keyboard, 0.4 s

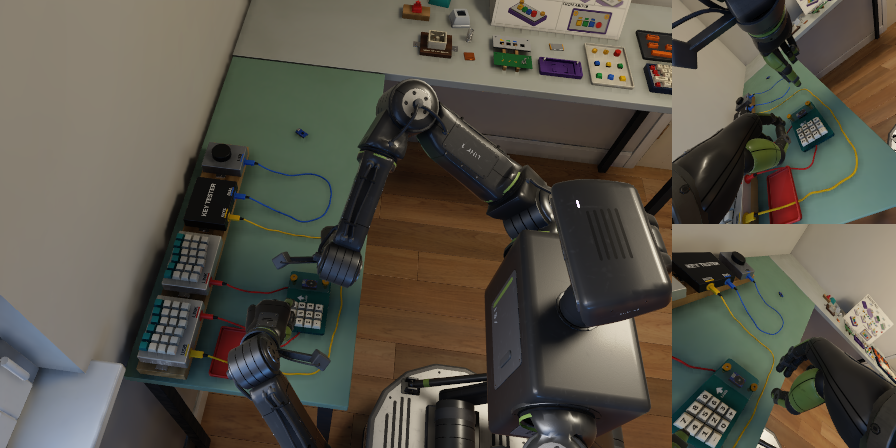R 32 1000 558, 2 100 4, 1 -4 100, 24, tips 15 27 124, 23 66 125, 6 66 125, -10 40 66, -22 39 60. L -65 1010 402, 1 100 9, -8 9 -99, 0, tips 33 -78 94, 29 -109 122, 6 -40 64, -10 -38 59, -22 -38 55. Base. Camera 1140, 4 84 55, 100 -4 0

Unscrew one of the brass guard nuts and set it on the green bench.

R> d1 f16 L> d1 f15
